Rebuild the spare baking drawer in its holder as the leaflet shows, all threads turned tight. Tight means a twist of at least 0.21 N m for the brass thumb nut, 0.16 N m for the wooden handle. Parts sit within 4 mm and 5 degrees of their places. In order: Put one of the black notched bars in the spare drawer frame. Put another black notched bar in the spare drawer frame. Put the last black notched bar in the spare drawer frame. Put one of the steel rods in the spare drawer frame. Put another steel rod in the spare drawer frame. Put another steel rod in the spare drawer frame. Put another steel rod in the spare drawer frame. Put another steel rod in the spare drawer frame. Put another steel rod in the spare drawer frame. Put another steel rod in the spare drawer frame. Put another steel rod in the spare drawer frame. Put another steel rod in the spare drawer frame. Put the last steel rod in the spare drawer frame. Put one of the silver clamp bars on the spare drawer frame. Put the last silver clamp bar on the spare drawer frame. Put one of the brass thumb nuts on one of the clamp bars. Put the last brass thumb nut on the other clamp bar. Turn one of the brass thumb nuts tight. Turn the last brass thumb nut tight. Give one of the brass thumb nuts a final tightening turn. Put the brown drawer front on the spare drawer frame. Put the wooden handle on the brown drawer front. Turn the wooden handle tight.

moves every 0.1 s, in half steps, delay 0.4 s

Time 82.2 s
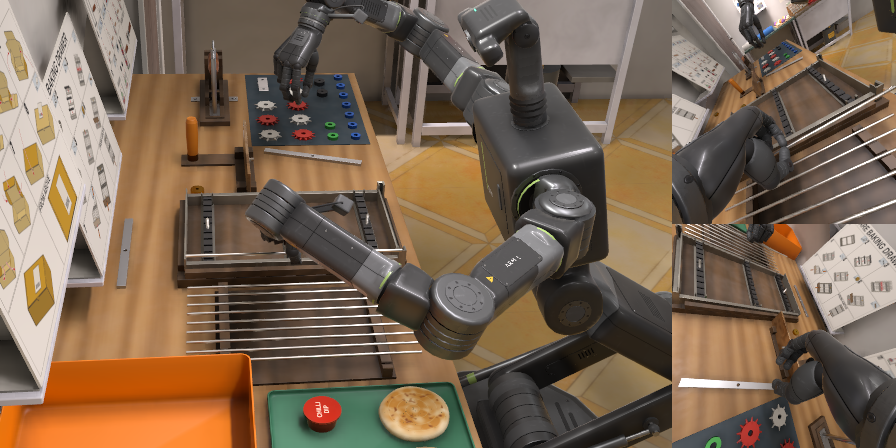C533 R494708697500600500446500416022t515528624i524565625m506565625r490540566l479540559e563693756 L496724575514598515512513402000t518463606i519448608m506455563r490457556l478458551e555702506

L490498611493498501500e448484576
L489496610494498502500e453480580
L491496609494500502500e457480584
L491498606494500502500e460482589
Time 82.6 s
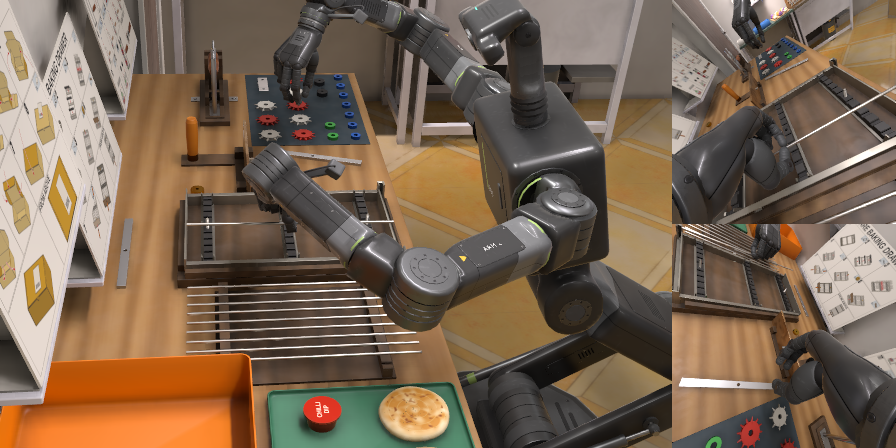C533 R494708697500600500446500416022t515528624i524565625m506565625r490540566l479540559e563693756 L493724598514598510512509401000t518463606i519448608m506455563r490457556l478458551e544699518

L493500592496500501500e470486582
L494504573496500501500
L498518542
L500526520
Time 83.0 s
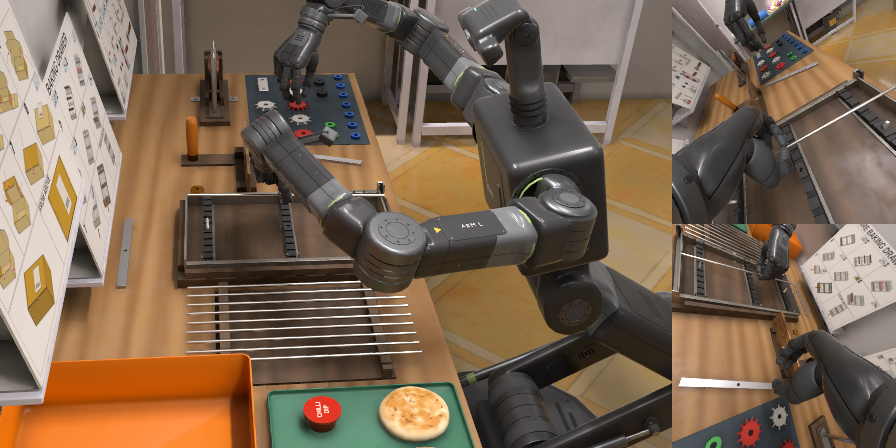C533 R494708697500600500446500416022t515528624i524565625m506565625r490540566l479540559e563693756 L490724621515599505512503401000t518463606i519448608m506455563r490457556l478458551e533695534

R502498496 L501518504
Lt500496499
hold
L502496499
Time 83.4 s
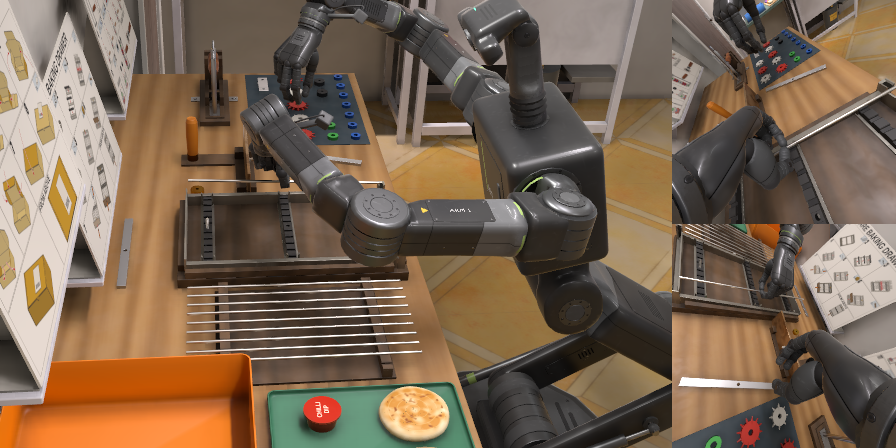C533 R494708697500600500446500416022t515528624i524565625m506565625r490540566l479540559e563693756 L489727635515599502512500401000t518463606i519448608m506455563r490457556l478458551e528694548

hold
hold
hold
hold
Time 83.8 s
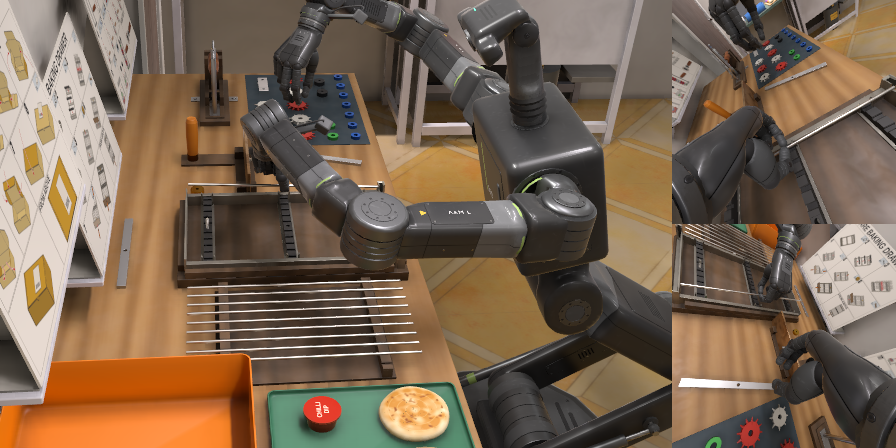C533 R494708697500600500446500416022t515528624i524565625m506565625r490540566l479540559e563693756 L489729635514599502512501401000t518463606i519448608m506455563r490457556l478458551e528695549

hold
L504498495
hold
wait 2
L501504507500504497500
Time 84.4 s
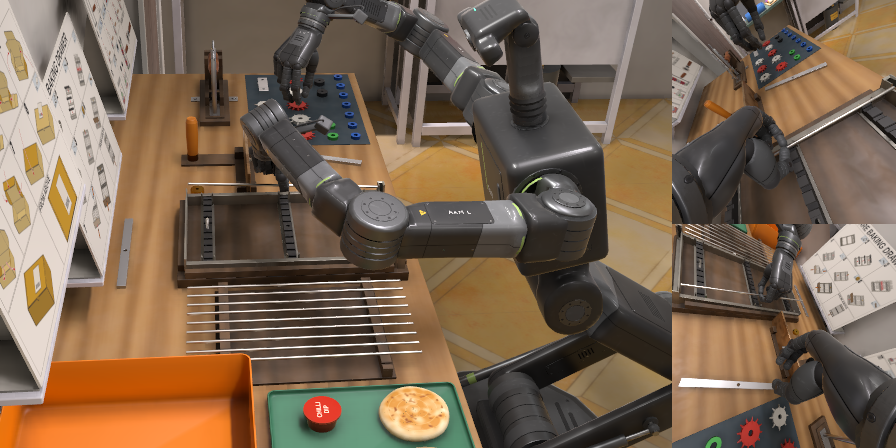C533 R494708697500600500446500416022t515528624i524565625m506565625r490540566l479540559e563693756 L489729635514599502512501401000t518463606i519448608m506455563r490457556l478458551e528695549

L499512516501508494500
L501522514501508494500
L502524506500506497500i501506496
L502524499
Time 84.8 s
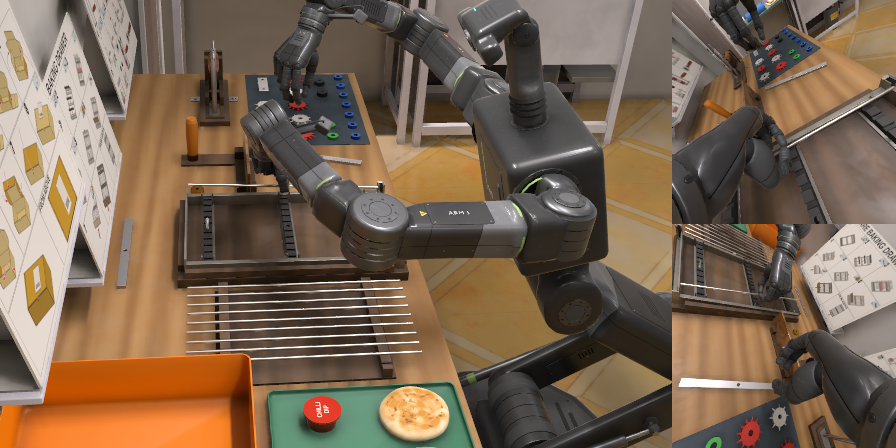C533 R494708697500600500446500416022t515528624i524565625m506565625r490540566l479540559e563693756 L489729635514599502512501401000t518463606i519448608m506455563r490457556l478458551e528695548

L502520499
hold
L503502500t500497499i501504497
Lt500499500i500502499
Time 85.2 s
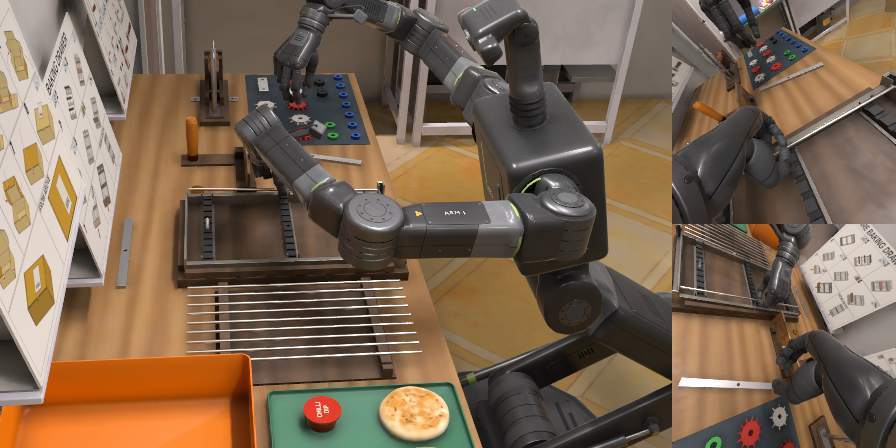C533 R493708697500600500446500416022t515528624i524565625m506565625r490540566l479540559e563693756 L488733637518598502507501400000t518463606i519448608m506455563r490457556l478458551e527699552

L503498498t500501500i500499500
Lt500502500i500498500
Lt500502500i500497500
Lt500503500i499497500
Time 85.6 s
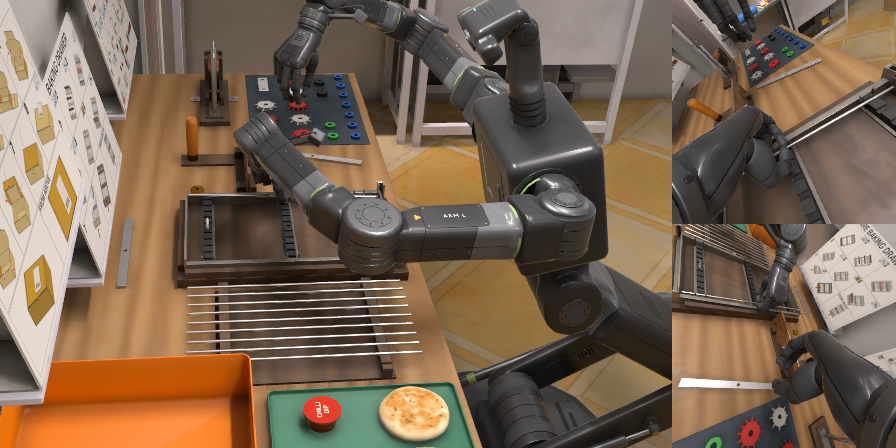C533 R494708697500600500446500416022t515528624i524565625m506565625r490540566l479540559e563693756 L488736637518598502507501400000t518463606i519448608m506455563r490457556l478458551e527700552

Lt500505500i499492500m500501502r500501501l500501501
Lt500503500i498491500m500501506r500501502
Lt500501500i499491500m500502507r500502506l501502505
Lt500499500i500497500m500501507r500501504l501501504
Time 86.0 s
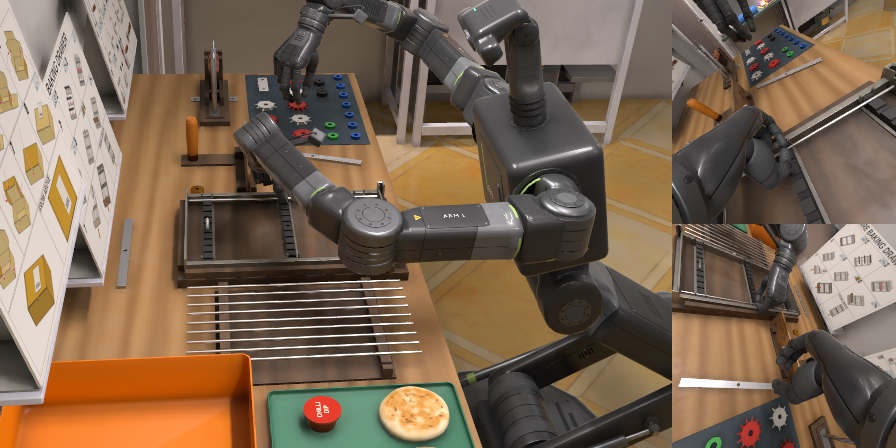C533 R494708697500600500446500416022t515528624i524565625m506565625r490540566l479540559e563693756 L488736637518598502507501400000t517465607i519447608m506455563r490457556l478458551e527700552

Li500501500m500500506r500501507l501502504
Lr500501505l501501503
hold
Ll500500502
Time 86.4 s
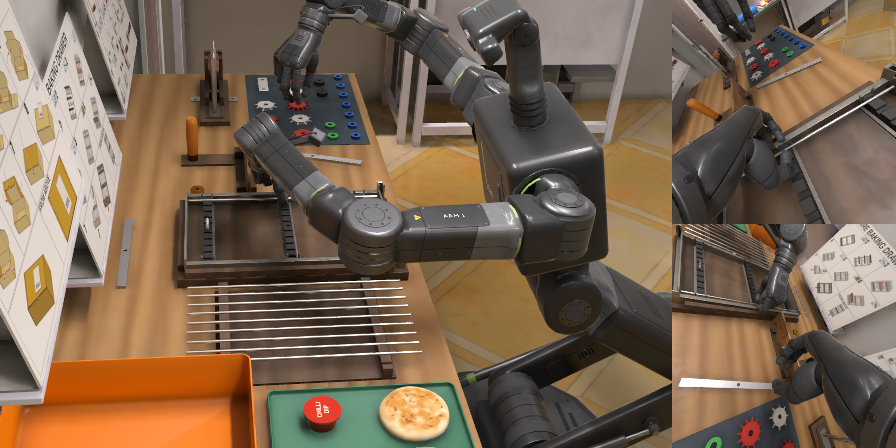C533 R494708697500600500446500416022t515528624i524565625m506565625r490540566l479540559e563693756 L489736637518598502507501400006t517468607i518438608m506456568r490458558l478460553e527700552

Lm500500501r500500501
Ll500500501
Ll500500501
L500494497
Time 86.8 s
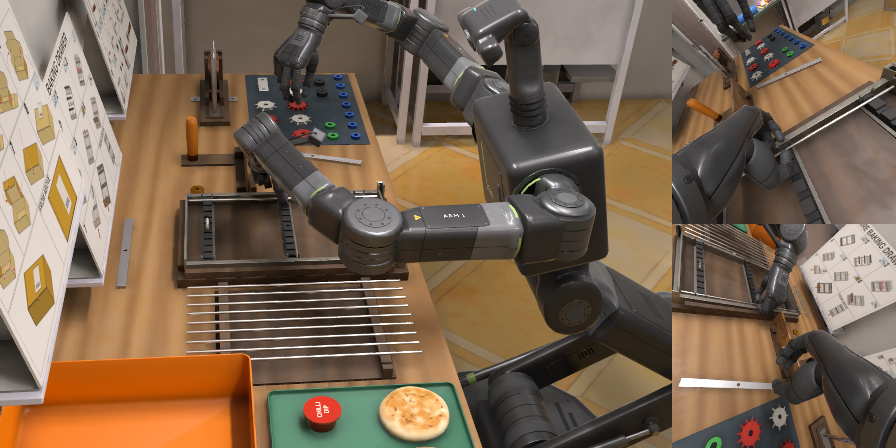C533 R494708697500600500446500416022t515528624i524565625m506565625r490540566l479540559e563693756 L489736637518598502507501400005t517467607i518438608m507457573r490460565l479461558e527700552

L500478490502500499500
L498464478e504480489
L502470450503500500500
L508484425504498502500
L511496403506498501500
L512498392507498499500e534516413
L516500387508500501500e541516410
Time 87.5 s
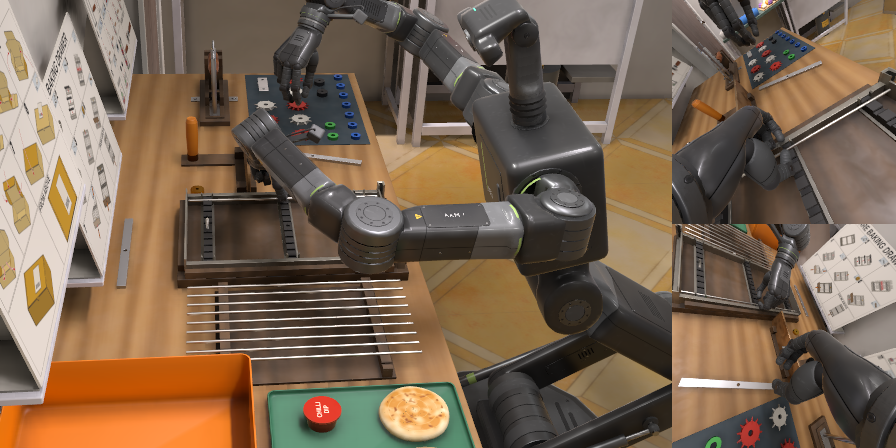C533 R493708697500600500446500416022t515528624i524565625m506565625r490540566l479540559e563693756 L488733636518598503507501400005t517467607i518438608m507457574r490460566l478461559e527698551

L517498388508500501500e546516416
L516502387507498499500e548518422
L514500388507498499500e550514431
L514500388506500501500
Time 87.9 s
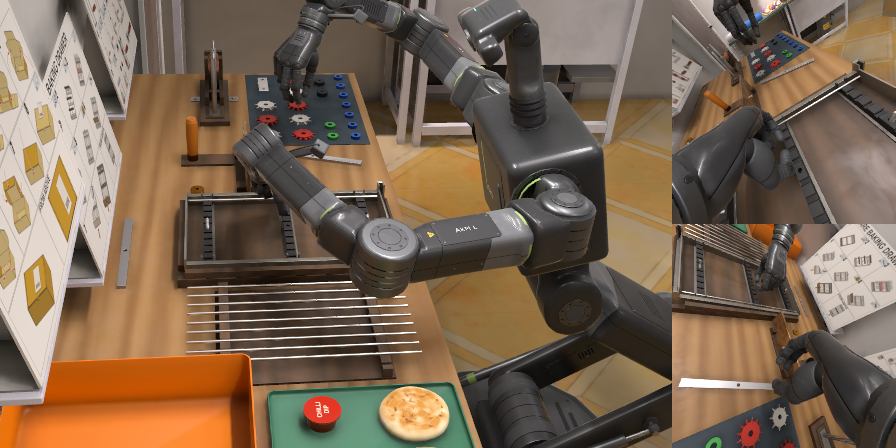C533 R494708696500600500446500416022t515528624i524565625m506565625r490540566l479540559e563693756 L490731617517598507508505400005t517467607i518438608m507457574r490460566l478461559e533700535

L514498388506500501500
L514500388507498499500
L513502386507498499500e554508453
L514500385506498501500e549502459
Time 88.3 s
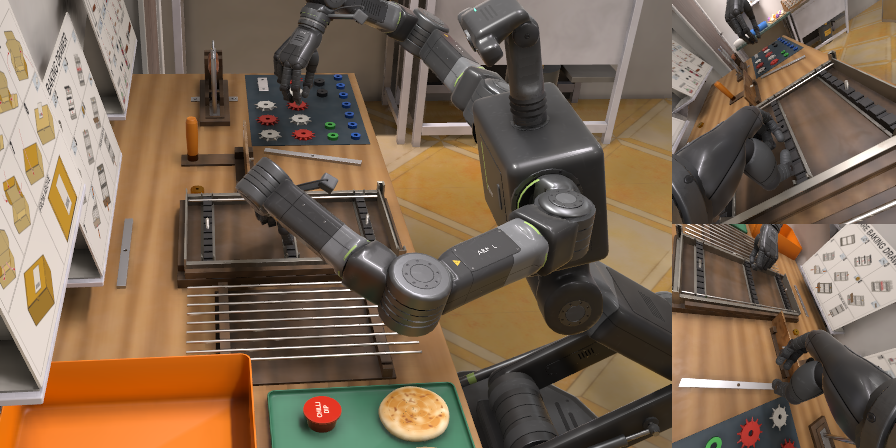C533 R494708697500600500446500416022t515528624i524565625m506565625r490540566l479540559e563693756 L493731594516598513509511401005t517467607i518438608m507457574r490460566l478461559e544704517

L514498385506500501500e544500466
L514500388507500499500e539504472
L512500389507498499500e536502477
L514500388506498501500
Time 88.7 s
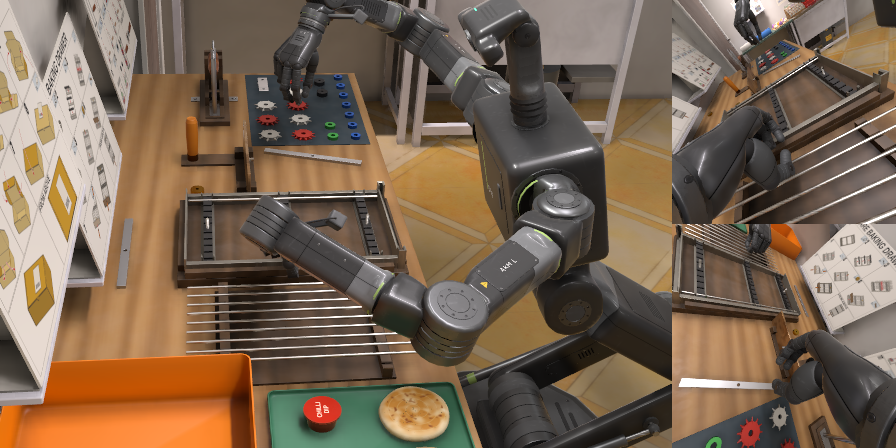C533 R494708697500600500446500416022t515528624i524565625m506565625r490540566l479540559e563693756 L496732571515597518510516402005t517467607i518438608m507457574r490460566l478461559e555707506

L515500392506500501500
L514504403506500501500
L510508421
L506520449503500500500
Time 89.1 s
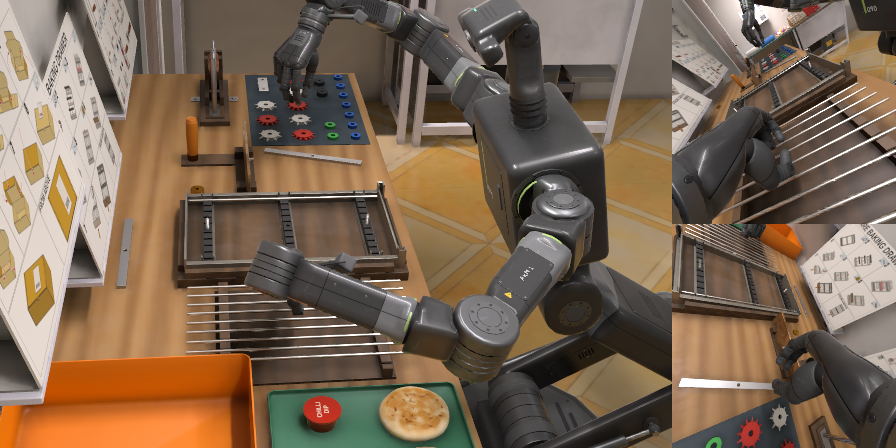C533 R494708696500600500446500416022t515528624i524565625m506565625r490540566l479540559e563693756 L499732547515596523511522403005t517467607i518438608m507457574r490460566l478461559e565707499

L505530474
L504522489
L502508499
L501498502
